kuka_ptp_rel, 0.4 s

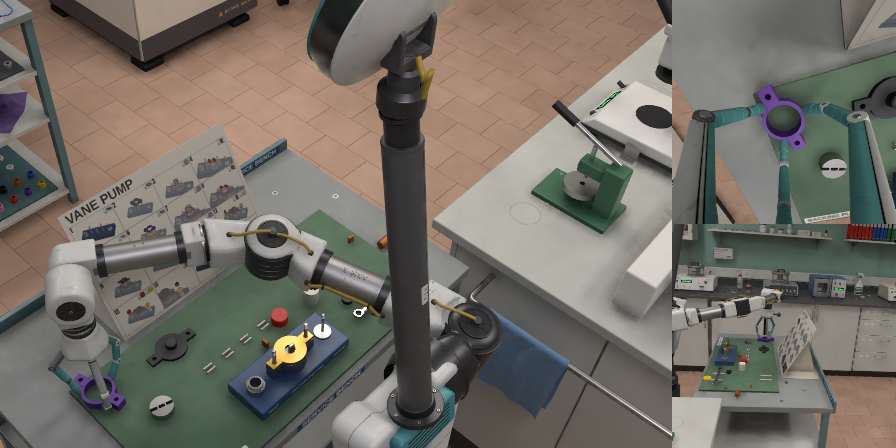R joints 111 -15 -96 45 -77 91 15, 587 256 28, 0 0 -100, -71 -70 0, 61, tips 0 -37 199, 31 19 199, -32 19 199. Torso joints 209. Camera -281 596 1375, 45 -53 -72, -73 -68 5

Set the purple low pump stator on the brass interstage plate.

PTP_REL {A1 2.08, A2 -0.35, A3 1.18, A4 -1.30, A5 0.95, A6 2.11, A7 -0.67}
GRIP(45.9)
SET_index({index_x 0.6, index_y -1.0, index_z -0.1})
